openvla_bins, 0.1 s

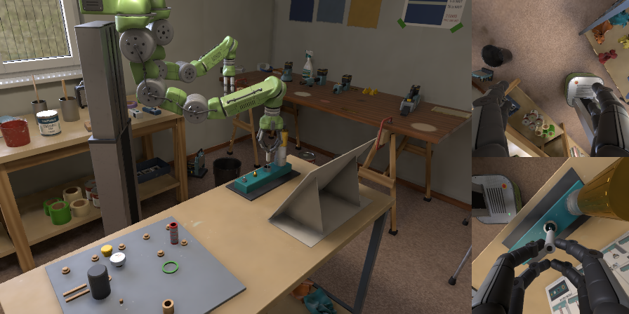R 138 -35 1413, -3 90 44, 100 1 5, 12, tips 18 -14 147, 18 14 147, -18 7 143, -18 -7 144. L -41 -371 1938, -3 90 44, 4 44 -90, 126, tips 18 74 147, 18 -74 147, -18 -74 147, -18 74 147. Base. Camera 751, 2 -90 -44

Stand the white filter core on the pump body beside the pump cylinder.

128 130 131 128 128 127 0 128 128 128 128 128 128 128 128 128 128 128 128 128 128 128 128 128 128 255 128 128 128 128 128 128 128 128 128 128 128 128 128 128 128
